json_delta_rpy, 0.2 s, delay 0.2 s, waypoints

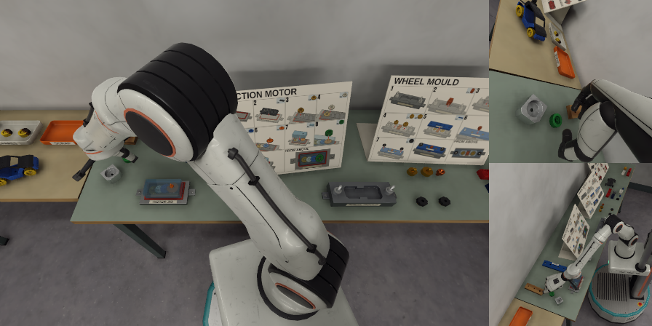R 614 399 837, 22 -21 -95, 85 52 8, 30, tips 22 31 157, 23 103 159, 9 62 106, -14 57 94, -30 56 85. Camera 9 139 1523, 53 -16 -83, -28 -96 0

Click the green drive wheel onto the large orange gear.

{"arm": {"position": {"x": 5.0, "y": 2.7, "z": -12.0}, "rotation": {"roll": -9.2, "pitch": -2.6, "yaw": 14.0}, "thumb": {"thumb_x": 0.8, "thumb_y": -0.7, "thumb_z": 0.1}, "index": {"index_x": 0.0, "index_y": 0.2, "index_z": 0.1}, "middle": {"middle_x": 0.0, "middle_y": 0.1, "middle_z": 0.5}, "ring": {"ring_x": -0.1, "ring_y": 0.2, "ring_z": 0.4}, "little": {"little_x": -0.3, "little_y": -0.3, "little_z": 0.4}}}
